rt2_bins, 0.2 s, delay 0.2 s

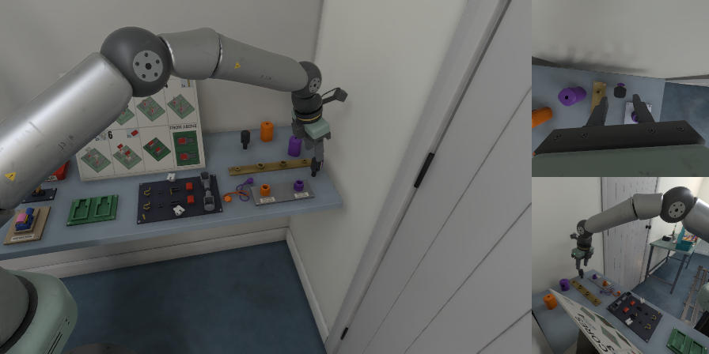R 569 -533 94, 15 -25 -96, -86 -51 0, 44. Base. Camera -150 -444 617, 75 4 -66, 10 -99 5

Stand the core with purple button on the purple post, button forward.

0 128 128 128 128 128 128 153 128 128 128
